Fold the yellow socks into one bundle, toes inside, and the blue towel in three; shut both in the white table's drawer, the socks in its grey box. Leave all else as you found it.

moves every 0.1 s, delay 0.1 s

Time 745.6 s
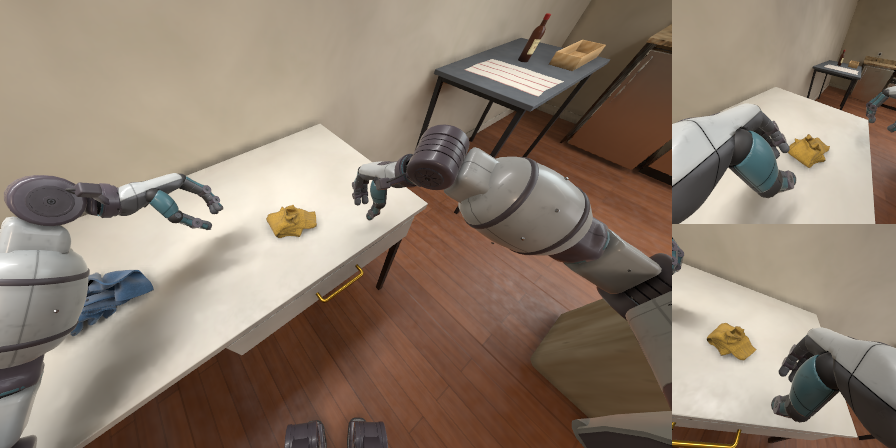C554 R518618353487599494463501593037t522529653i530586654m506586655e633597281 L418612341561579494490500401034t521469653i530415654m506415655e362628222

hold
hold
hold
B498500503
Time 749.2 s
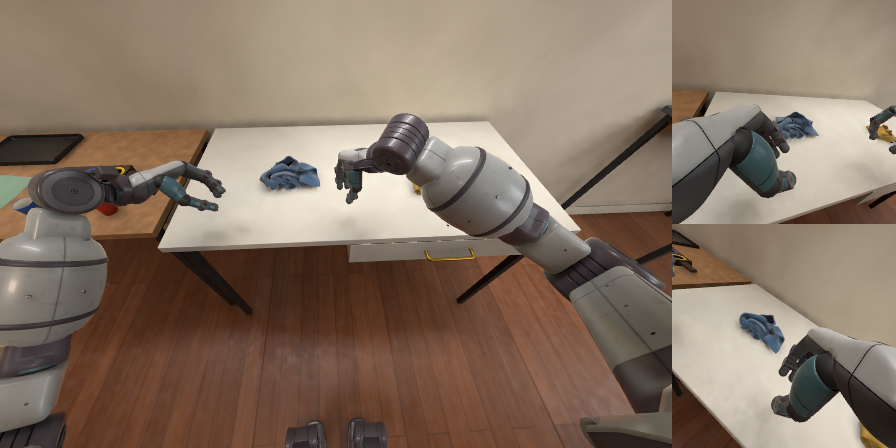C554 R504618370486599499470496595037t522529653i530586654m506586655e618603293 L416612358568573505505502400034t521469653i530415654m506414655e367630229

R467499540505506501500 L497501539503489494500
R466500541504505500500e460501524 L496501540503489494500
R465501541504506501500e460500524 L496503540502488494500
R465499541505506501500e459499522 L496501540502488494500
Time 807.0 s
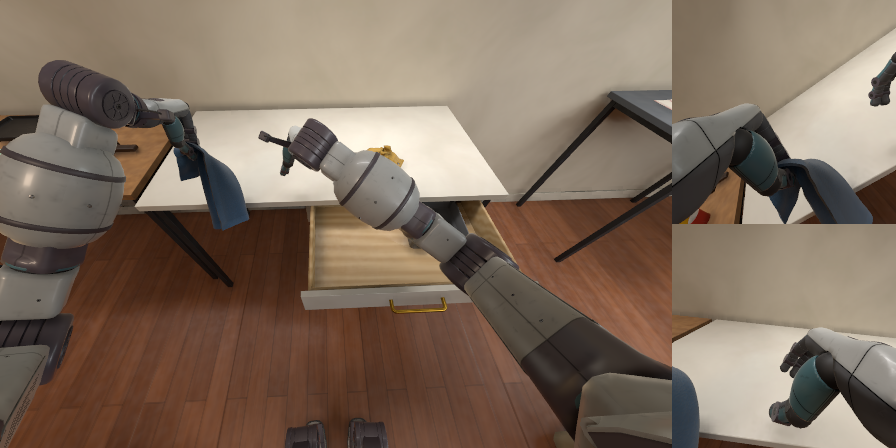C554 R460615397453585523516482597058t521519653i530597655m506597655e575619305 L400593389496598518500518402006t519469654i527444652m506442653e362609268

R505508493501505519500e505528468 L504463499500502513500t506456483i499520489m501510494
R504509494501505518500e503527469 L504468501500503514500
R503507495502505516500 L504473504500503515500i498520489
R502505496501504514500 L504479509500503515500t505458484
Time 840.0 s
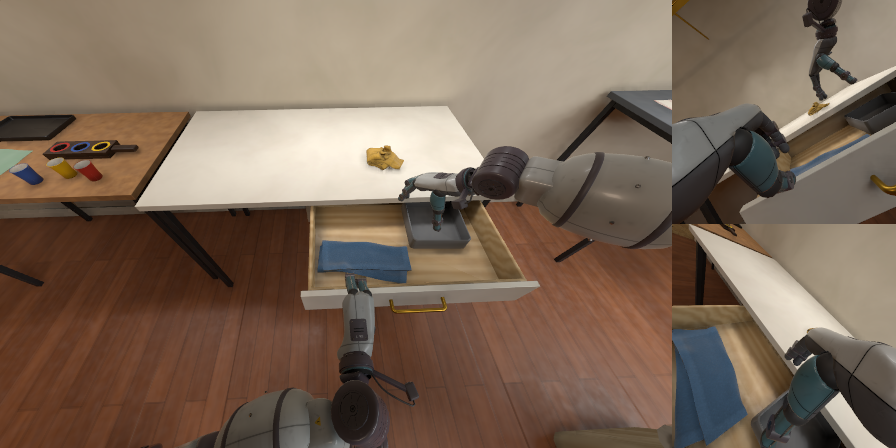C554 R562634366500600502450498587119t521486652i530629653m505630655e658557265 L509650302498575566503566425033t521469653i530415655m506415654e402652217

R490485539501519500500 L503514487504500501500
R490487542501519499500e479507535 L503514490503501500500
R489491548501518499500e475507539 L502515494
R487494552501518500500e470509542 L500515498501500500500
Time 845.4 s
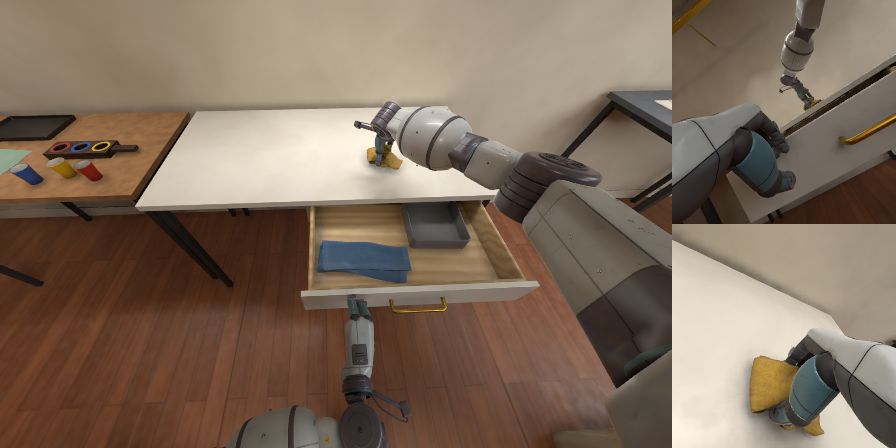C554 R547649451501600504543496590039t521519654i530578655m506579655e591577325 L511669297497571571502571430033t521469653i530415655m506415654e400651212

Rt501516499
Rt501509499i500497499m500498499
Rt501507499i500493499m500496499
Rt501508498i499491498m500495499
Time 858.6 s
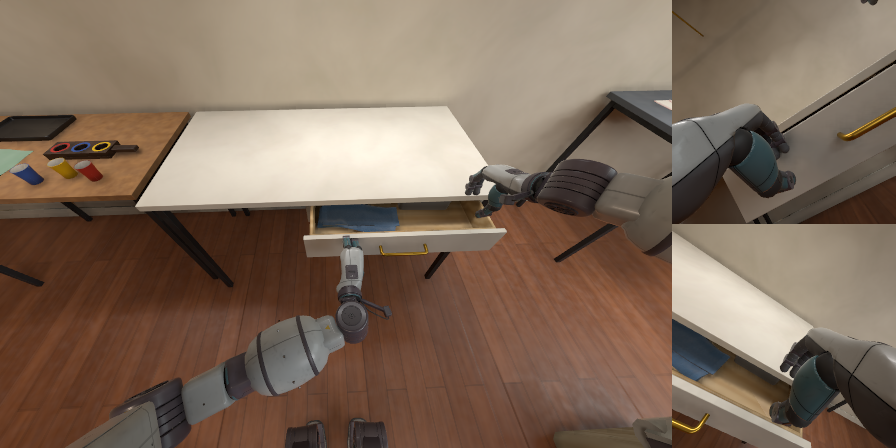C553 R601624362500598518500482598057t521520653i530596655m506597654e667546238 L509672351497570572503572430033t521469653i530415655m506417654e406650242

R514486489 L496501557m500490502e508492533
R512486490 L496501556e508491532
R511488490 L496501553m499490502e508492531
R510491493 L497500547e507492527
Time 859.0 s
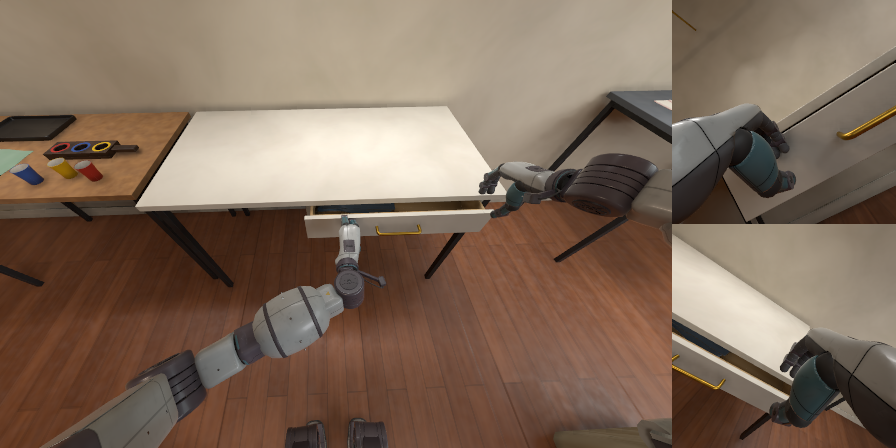C553 R606618357500598518500482598057t521520653i530596655m506597654e668541229 L508672372497570571503572430033t521469653i530415655m506415655e410648254

R507494496 L497500540e507492523
R503496499 L497500533e505493519
R500499500 L497501527
L497501517
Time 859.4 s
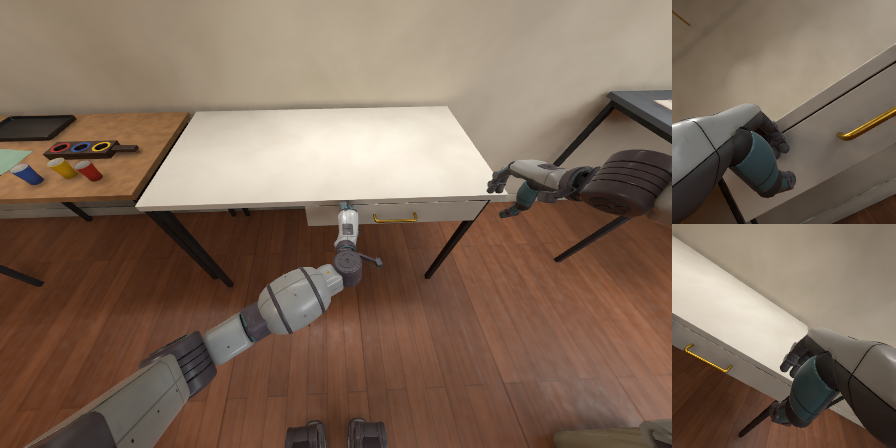C553 R609615355500598517500483598057t521520653i530596655m506597654e669538225 L508672385497570572503572430031t521469653i530415655m506419653e413645263

L497503514m500484504
L497504513m500481504
Li500498500m500479505
Li500497500m500478505
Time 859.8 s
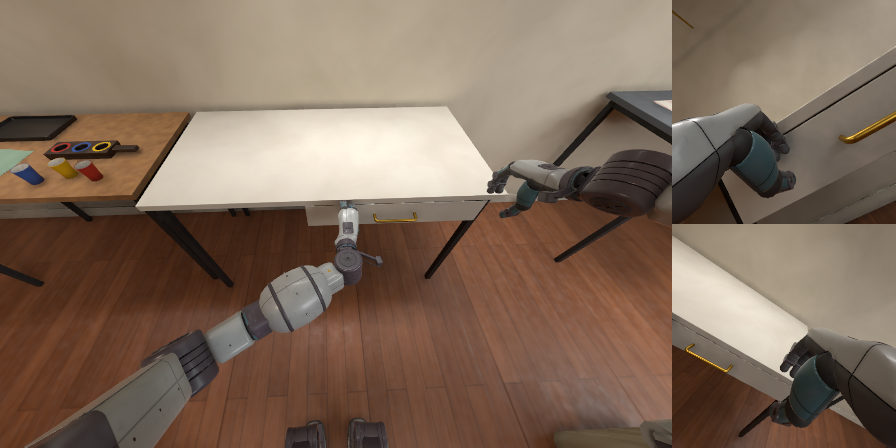C553 R609615355500598518500482598057t521520653i530596655m506597654e669538225 L508671387496569573503573431028t521469653i530417654m506423652e414645265

Li501496501m500476506
R500503504 Lm500474506
R500504505 Li500496501m500473506
R500504505 Li500496501m500472506
Li500496501m499471506
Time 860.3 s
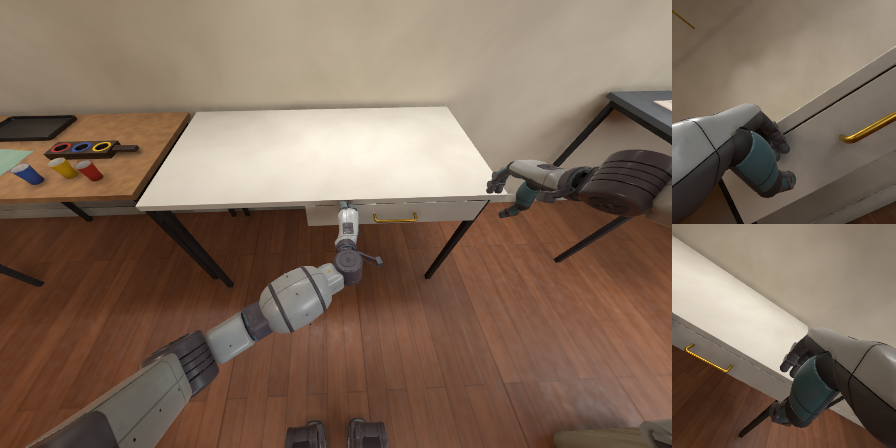C553 R609615355500598518500482598057t521520653i530596655m506597654e669539226 L508671386496568573503573432030t521469653i530416654m506422653e414645264

Li500495501m499470505
Lm499469505
L497503513i500496500
L497499499t500503500i500493500m500465503
L496494481t500507500i501489500m500461502e486500490
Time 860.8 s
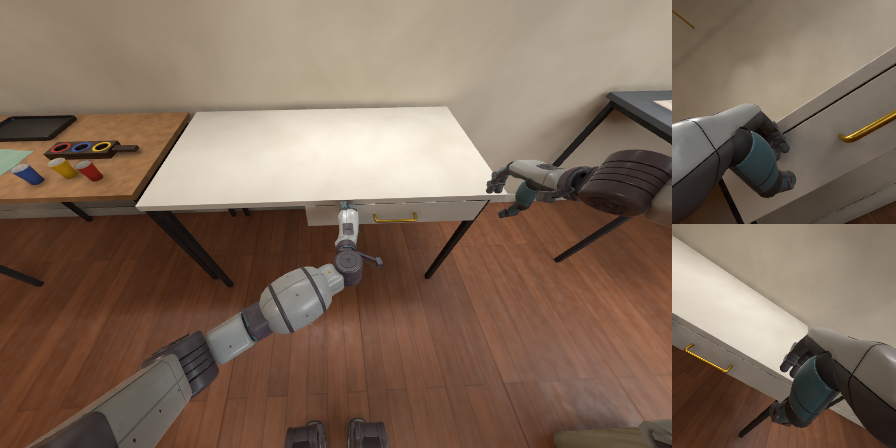C553 R609615355500598518500482598057t521520653i530596655m506597654e669539226 L508672386496569573503573432033t521469653i530414655m506418655e414645264

L492487468t500510500i500491500m500461499e478500483
L488484461t500511500i500493500m500473496e474500479
L483482459t500511500i500493500m500503498e471499477
L478479461t501509500i500494500m500518500e469497477
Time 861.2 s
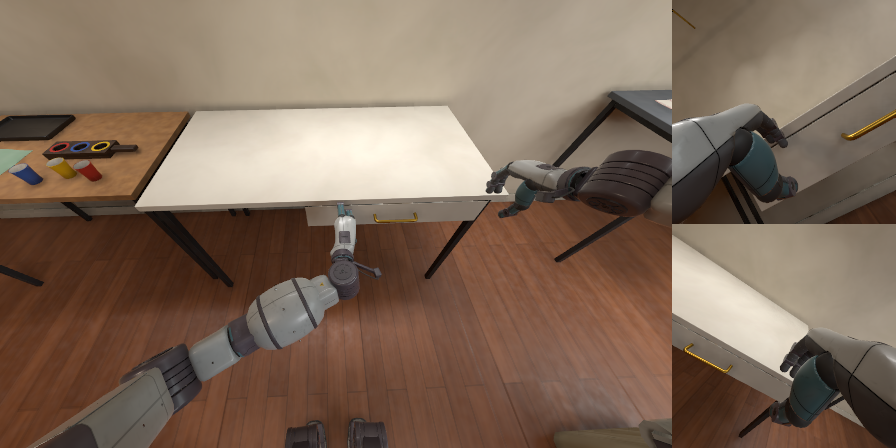C554 R609616355500599517500483599057t521520653i530596655m506597654e669539225 L504667371497570571503571430072t521480653i530402655m506374654e407646257

L475478464m500520501e467495477
R500500501 L475479465m500512500e469494477
L483485476t500501500e479495484
L493494489
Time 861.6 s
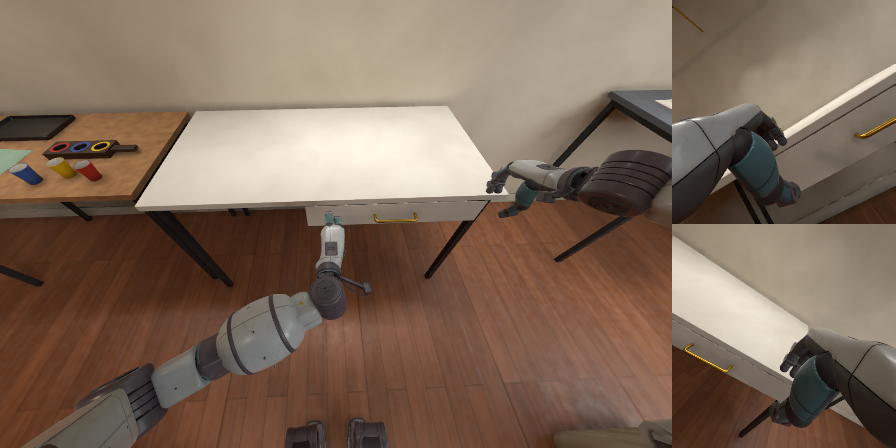C554 R609616355500598517500483598057t521520653i530596655m506597654e669539225 L494658357498571571502571429070t522487653i530397655m506396655e394644247

hold
hold
hold
hold
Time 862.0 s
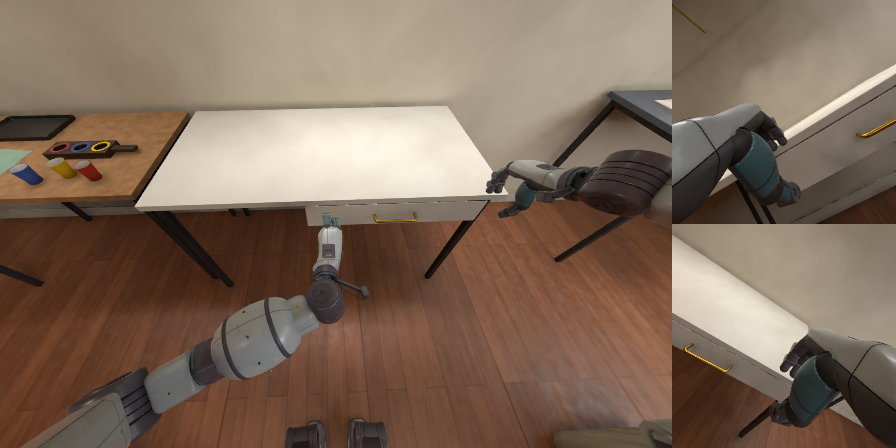C554 R609616355500599517500483599057t521520653i530596655m506597654e668539225 L493658355497571571502571429070t522487653i530397655m506397654e392643245

hold
L500499499
hold
hold
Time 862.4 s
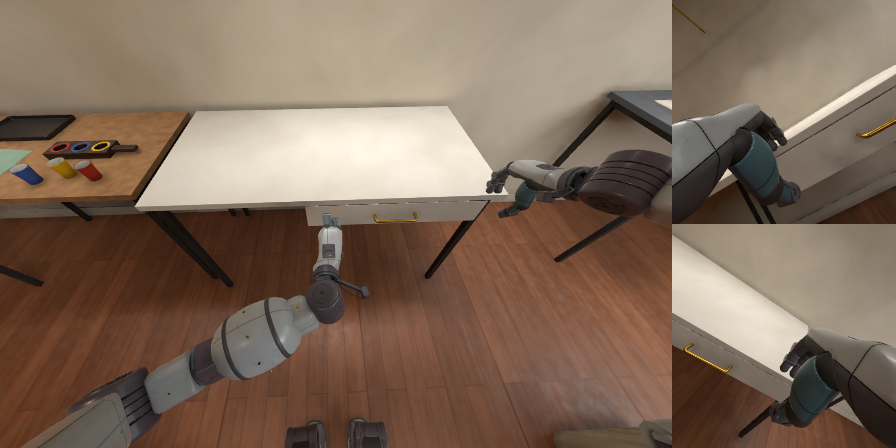C554 R609616355500598517500483598057t521520653i530596655m506597654e669539225 L494657355497571571502571429070t522487653i530397655m506397654e392643245

hold
hold
hold
hold
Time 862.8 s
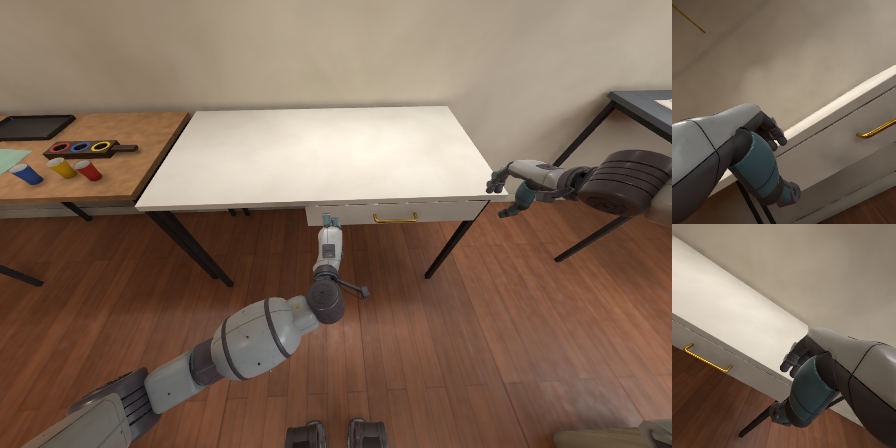C554 R609616355500598517500483598057t521520653i530596655m506597654e669539225 L494657355497571571502571429070t522487653i530397655m506397654e392643245

hold
hold
hold
hold
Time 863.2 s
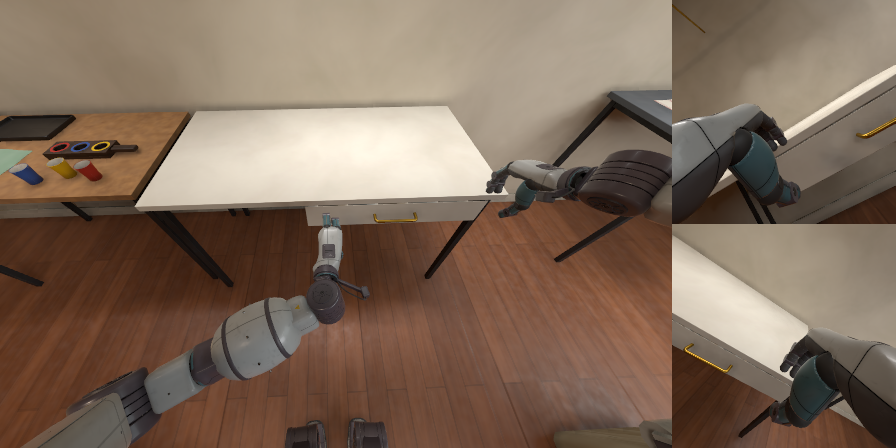C554 R609616355500598517500483598057t521520653i530596655m506597654e669539225 L493657355497571571502571429070t522487653i530397655m506397654e392643245

done
